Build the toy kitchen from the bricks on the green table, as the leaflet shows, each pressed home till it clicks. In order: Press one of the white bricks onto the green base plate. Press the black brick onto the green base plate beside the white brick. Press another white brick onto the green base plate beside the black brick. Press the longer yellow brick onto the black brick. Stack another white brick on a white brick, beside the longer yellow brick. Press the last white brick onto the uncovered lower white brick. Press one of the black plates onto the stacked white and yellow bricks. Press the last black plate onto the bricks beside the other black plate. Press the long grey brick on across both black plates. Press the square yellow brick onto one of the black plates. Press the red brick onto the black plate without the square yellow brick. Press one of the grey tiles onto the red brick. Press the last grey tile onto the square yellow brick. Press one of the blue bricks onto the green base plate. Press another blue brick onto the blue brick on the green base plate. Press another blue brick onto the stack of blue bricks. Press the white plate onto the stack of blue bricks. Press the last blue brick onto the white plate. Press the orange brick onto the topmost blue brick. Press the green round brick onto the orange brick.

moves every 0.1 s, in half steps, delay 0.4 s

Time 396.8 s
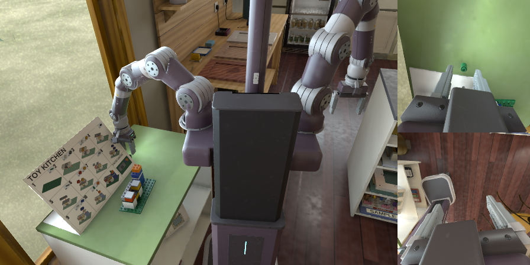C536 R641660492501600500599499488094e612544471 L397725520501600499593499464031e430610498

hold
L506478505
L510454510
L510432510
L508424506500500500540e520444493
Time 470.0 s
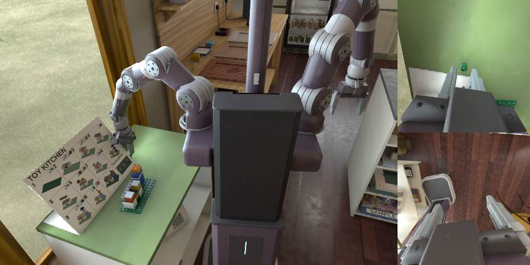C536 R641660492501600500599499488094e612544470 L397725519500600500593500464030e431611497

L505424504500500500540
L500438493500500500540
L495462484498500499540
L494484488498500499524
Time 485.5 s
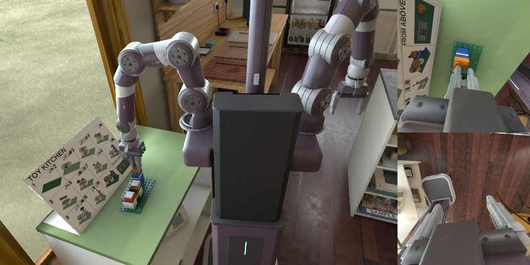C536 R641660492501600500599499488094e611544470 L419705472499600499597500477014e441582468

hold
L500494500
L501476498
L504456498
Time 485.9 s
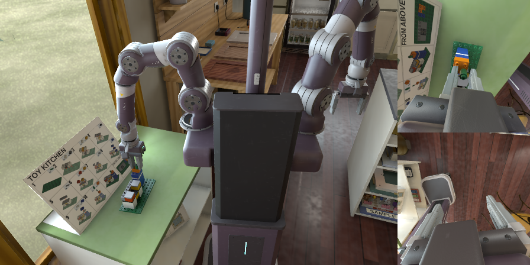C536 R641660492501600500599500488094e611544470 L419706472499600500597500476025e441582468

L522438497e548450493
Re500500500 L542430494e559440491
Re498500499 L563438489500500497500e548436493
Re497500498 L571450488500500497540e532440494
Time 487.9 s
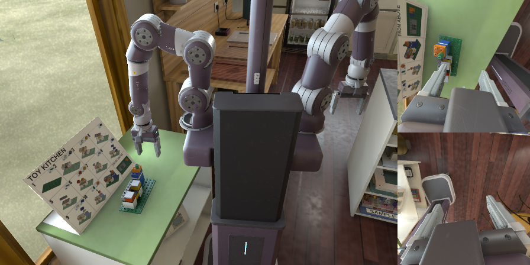C536 R641660492500600500599500488094e611544470 L436685469499600499597500477071e456561466

done
